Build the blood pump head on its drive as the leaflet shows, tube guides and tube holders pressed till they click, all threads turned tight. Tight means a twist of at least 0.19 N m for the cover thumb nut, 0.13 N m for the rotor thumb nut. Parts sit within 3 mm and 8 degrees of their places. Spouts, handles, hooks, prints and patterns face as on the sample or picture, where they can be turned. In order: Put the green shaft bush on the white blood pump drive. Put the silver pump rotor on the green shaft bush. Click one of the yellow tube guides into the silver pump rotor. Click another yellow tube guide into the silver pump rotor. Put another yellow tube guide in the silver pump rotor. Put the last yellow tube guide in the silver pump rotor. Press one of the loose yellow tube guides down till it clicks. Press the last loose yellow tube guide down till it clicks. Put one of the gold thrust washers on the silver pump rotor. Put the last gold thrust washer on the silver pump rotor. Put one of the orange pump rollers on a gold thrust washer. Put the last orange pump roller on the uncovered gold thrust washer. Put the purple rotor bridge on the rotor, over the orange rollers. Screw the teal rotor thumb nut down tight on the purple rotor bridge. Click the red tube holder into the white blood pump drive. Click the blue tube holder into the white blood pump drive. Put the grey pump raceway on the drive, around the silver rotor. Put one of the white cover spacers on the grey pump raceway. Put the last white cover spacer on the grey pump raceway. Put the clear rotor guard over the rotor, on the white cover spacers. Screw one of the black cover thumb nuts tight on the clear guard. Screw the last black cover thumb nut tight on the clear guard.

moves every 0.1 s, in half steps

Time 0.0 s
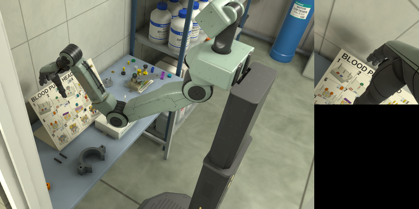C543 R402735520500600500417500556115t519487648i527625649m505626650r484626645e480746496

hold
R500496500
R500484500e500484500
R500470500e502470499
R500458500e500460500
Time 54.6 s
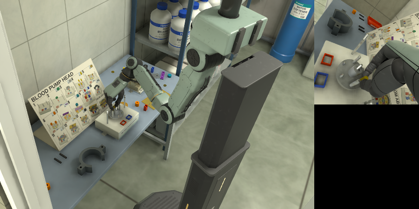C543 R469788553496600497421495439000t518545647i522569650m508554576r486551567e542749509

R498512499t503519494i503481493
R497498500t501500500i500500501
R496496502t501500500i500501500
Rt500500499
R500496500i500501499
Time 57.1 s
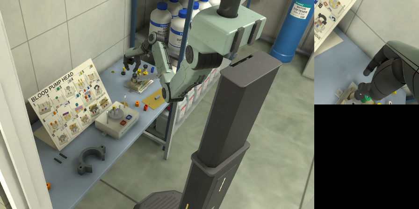C543 R489771621498600499407499537009t519536648i521576650m508552589r486549580e543739536

R524500576501532498500
R520500565503522500500
R512500548503510500500
R507500526
hold
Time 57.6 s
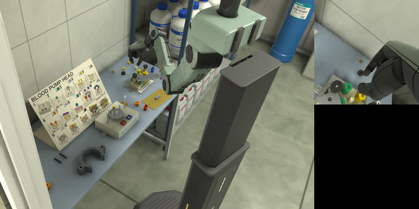C543 R493771636499600500415499552009t519536648i521576650m508552589r486549580e543734544

hold
hold
hold
B501500500
B508500500
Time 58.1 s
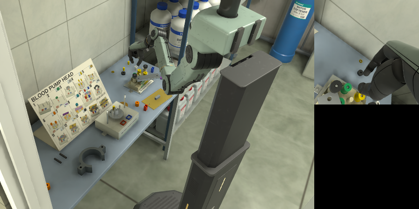C543 R493771636499600500414499552009t519536648i521576650m508552589r486549580e543734544

B521500500
B534500500
B543500501
B547500501
B544500500
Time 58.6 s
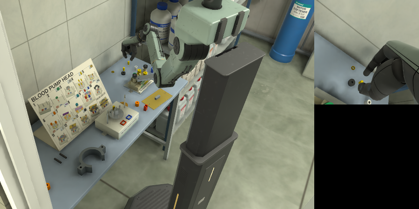C543 R480771651499600500414499552009t519536648i521576650m508552589r486549580e531734558

B536500500
B523500500
B510500500
R504496495
hold
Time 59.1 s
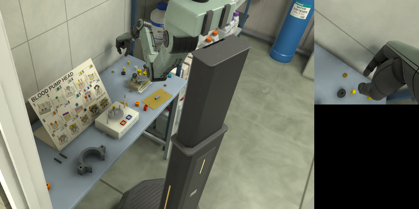C543 R473771659499600500414499552009t519536648i521576650m508552589r486549580e523734567

hold
hold
hold
R503512515500504500500t500499500i500501500
R510524532500510500500
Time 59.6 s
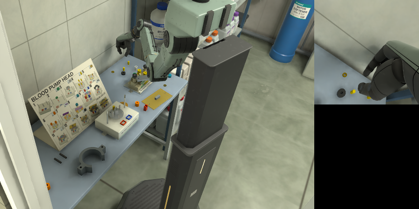C543 R473772660499600500415499553010t519536648i521577650m508552589r486549580e523734567

R516538549500520500500
R519550565500526500500
R520558570501530498500
R519558572501532498500
R518554564501530498500
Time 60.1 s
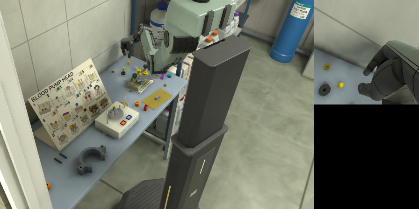C543 R478786677500600499430501572011t519535648i521577650m508552589r486549580e523727576

R517550555503526500500
R513546541503518500500
R508542525504510498500
R503528513
R500512503
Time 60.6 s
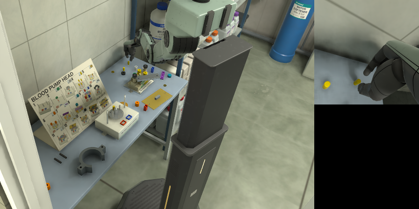C543 R482798687500600499441501581011t519535648i521577650m508552589r486549580e521719584

hold
R500500500500500500500
hold
R500500500
hold
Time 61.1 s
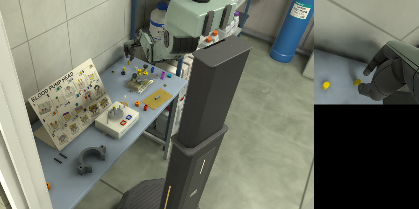C543 R481798687500600500441500581011t519535648i521577650m508552589r486549580e521718585

hold
hold
R497510500500502500500
R496520499
R496524499
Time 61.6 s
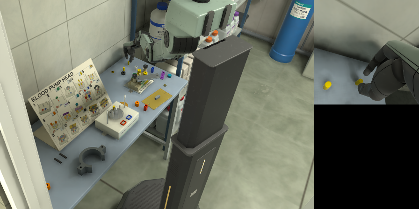C543 R481801687500600500442500582011t519535648i521577650m508552589r486549580e521718585

R498524499
R500520500
R500514500
R501508498
hold
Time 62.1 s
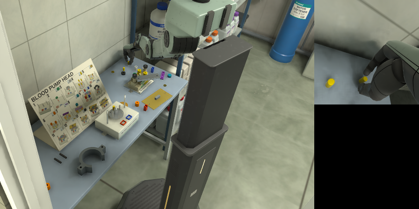C543 R481806687500600500442500581011t519535648i521577650m508552589r486549580e520714588

hold
Rt500501500i500499500
Rt500504500i500496500
hold
Rt500504500i500496500
R500500500t500504500i500496500
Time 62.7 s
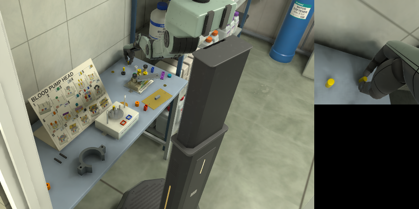C543 R481806687500600500442500581004t519540648i521573650m508552589r486549580e520714588

Ri500496500
Rt500503500i500495500
Rt500499500i500499500
Rt501505498i501495498m500500499r500500499
Rt501512496i502490496m500500496r500500496
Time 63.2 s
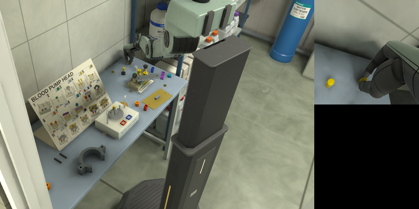C543 R481806687500600500442500581000t520542648i522569650m508552589r486549579e520714588

R500496500t501515495i502487495
R498480499m500500496r500500496
R498464496t502513496m500500496r500500497
R497462482500502500500m500500496r500500497
R496466471m500500496r500501497
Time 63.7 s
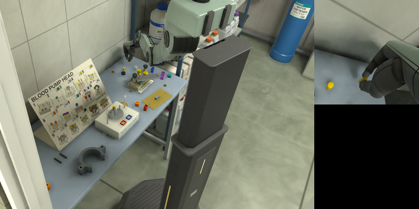C543 R480798684500600500443500582000t519543648i522569650m508553582r486549573e521721582

R494470467500502500500
R492470462500504500500m500500496r500501497
R492474450500508500500
R490474440499510502500t503513496m500501497r500501497
R487474433499510502500
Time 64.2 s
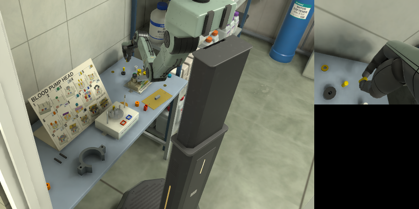C543 R478790671499600501448499586000t519543648i522569650m508553577r486550569e522734566

R485474423500512500500
R485476413498512499500m500500499r500501499
R483476406498514499500
R481476402500514500500
R481478400499514502500
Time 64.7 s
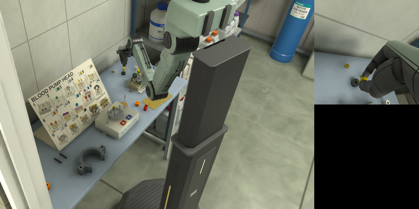C543 R474782646499600503460497592000t519543648i522569650m508554576r486552567e524745544

R483480401497514500500
R481484402498514499500
R480484401500516500500
R481484400500514500500
R481486400498514499500
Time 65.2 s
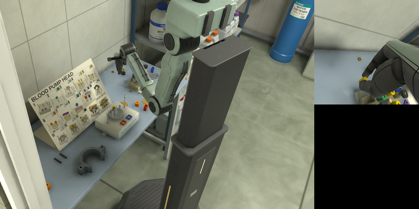C543 R470778621499600504473496596000t519543648i522569650m508554576r486552567e528751524

R481488400497514500500
R481488400497514500500
R481488400498514499500
R481488400500514500500
R481490400500514500500
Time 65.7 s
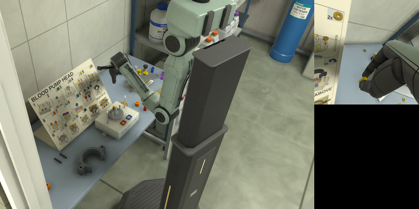C543 R464773590499600505488495599000t519543648i522569650m508554576r486552567e535752512

R480490398498514499500
R478490400497514500500
R480492401497514500500
R480492401498512499500
R482492408498510499500
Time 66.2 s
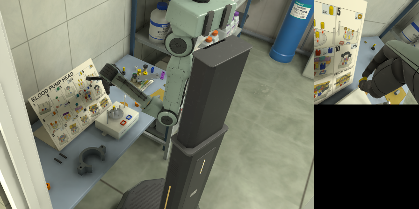C543 R460770565499600506501494600000t519543648i522569650m508554576r486552567e539752510

R486496429
R489498453
R493500477
hold
hold
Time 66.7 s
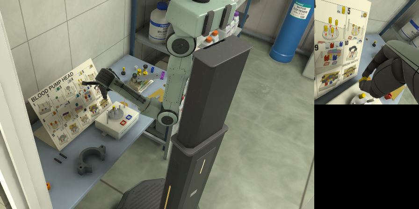C543 R458769554500600505503495600000t519543648i522569650m508554576r486552567e538752510

R500500500498500499500
hold
hold
B498500500
B489500500
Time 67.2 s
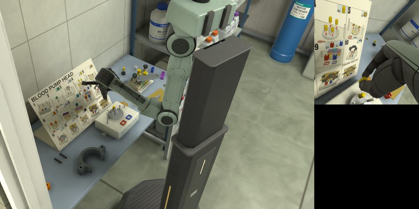C543 R458769554500600504503496600000t519543648i522569650m508554576r486552567e537752510

B479500500
B474500500
B479500500
hold
hold
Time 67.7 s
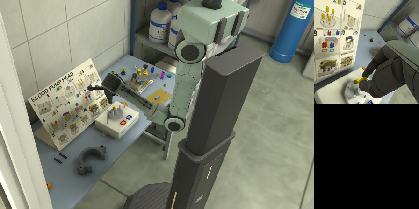C543 R466769545500600505503495600000t519543648i522569650m508554576r486552567e544752502

hold
hold
hold
hold
R501500498
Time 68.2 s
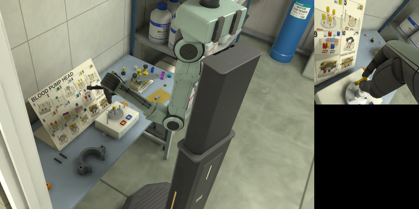C543 R465769546500600505503495600000t519543648i522569650m508554576r486552567e544752503

hold
hold
hold
R503522497
R503544497
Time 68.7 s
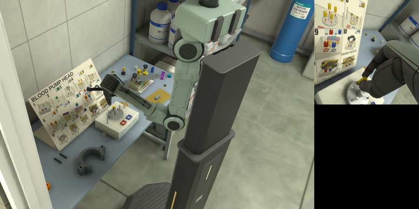C543 R464771546500600505503495600000t519543648i522569650m508554576r486552567e545752503

R503552500
R502548501
R501530498
hold
hold
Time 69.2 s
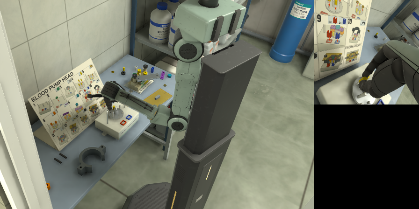C543 R465781546500600505503495600000t519543648i522569650m508554576r486552567e549752502

hold
R502506501497498503500
R500512500496498505500t504513496
R500512500497498503500
R501510498
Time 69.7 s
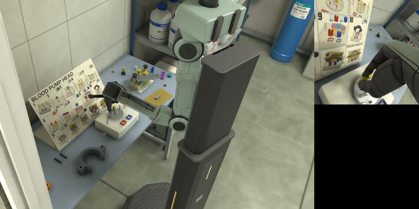C543 R465783546498600502501498600000t521543648i522569650m508554576r486552567e551752502

R500510500
R500510500
hold
hold
hold
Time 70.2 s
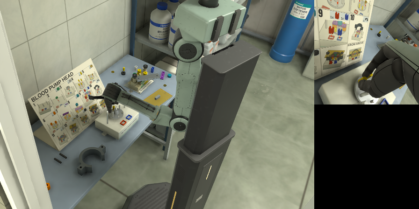C543 R465785546498600503501497600000t521543648i522569650m508554576r486552567e552752502

R500506500t502523491i504479491m500500501r500500501
R500512500t503534485i506467484
R500514500t504535484i507467483
R500514500i506466482m500500499
R503516500r500500499
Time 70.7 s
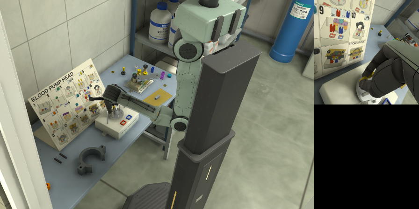C543 R465787546498600503501497600000t520544647i522568649m508554576r486552568e552752502

R504522498i507466483
R504528498
R504532498
hold
R506528499
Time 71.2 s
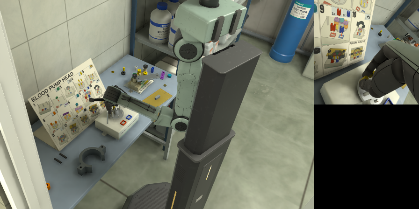C543 R464788546497600503501497600000t520545647i522569649m508554576r486552567e553752502

R506526499
hold
R506522499t503526489i505473488
R503510500t501509497i502491497
R502498501t500499500i499500500
R502496501i499500500
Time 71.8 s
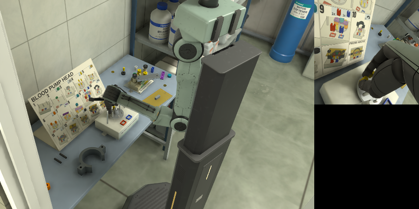C543 R465788546498600503501497600000t520542648i521570650m508554576r486552567e552752502

R502496501i499500500
Rt500500499i500501500
R500494500t501498499i500503499
R498478499t500497499i499504499
R493458497500498500500t500498500
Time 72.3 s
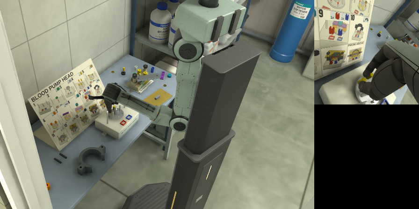C543 R464784546498600503501497600005t520540647i521574649m508554576r486552567e552752502

R474444484500492500500t500498501i500502501m500499505r500498504
R453438469500486500500t500498502i500501501r500499506
R436438461501480498500m500498506r500499506
R429440458501476498500t500499501m500500507r500499507
R426444455500474500500t500499500r500499506
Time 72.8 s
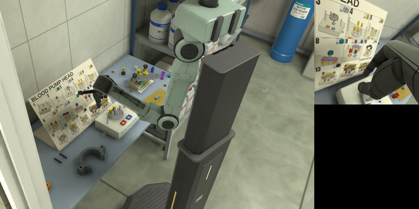C543 R449767536498600504484496599008t520537649i521576650m508552585r486549576e537752503

R424446454502474501500m499501505r500499505
R424448454502474501500
R423450452500474500500i500501500m500500503
R423452452500474500500m500500502
R421454451502474501500
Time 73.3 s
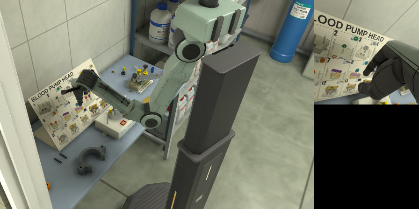C543 R427752523497600505460495591009t520536649i521576650m508552589r486549580e516748501

R421454451502474501500
R423454452500474503500
R423456452500474503500
R421456451500474503500
R420456453500474503500
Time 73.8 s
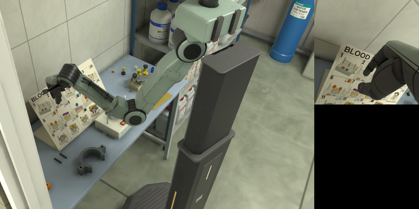C543 R407741511495600505440493580009t520536649i521576650m508552589r486549580e497741496

R421458451502474501500
R421458451500476503500
R426462455500480503500
R439470464500486503500
R459478474
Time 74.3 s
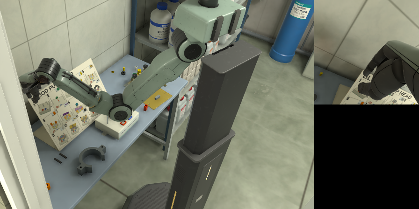C543 R385730497494600506425492566009t520536649i521576650m508552589r486549580e481730491

R479488488
hold
hold
hold
hold
hold
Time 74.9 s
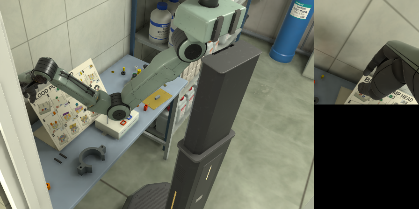C543 R384729496493600505425491566009t520536649i521576650m508552589r486549580e479728490

B504500500
B515500500
B528500500
B534500500
B531500500
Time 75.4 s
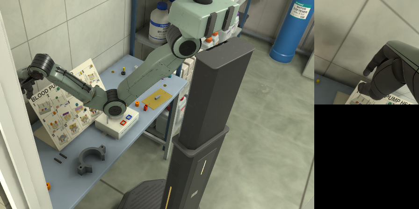C543 R377729504493600505425491566009t520536649i521576650m508552589r486549580e473728498

B519500500
hold
R511492486502498501500
hold
hold
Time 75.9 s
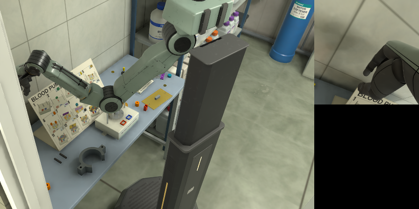C543 R375728506493600505425491565009t520536649i521576650m508552589r486549580e469728501

hold
hold
hold
hold
hold
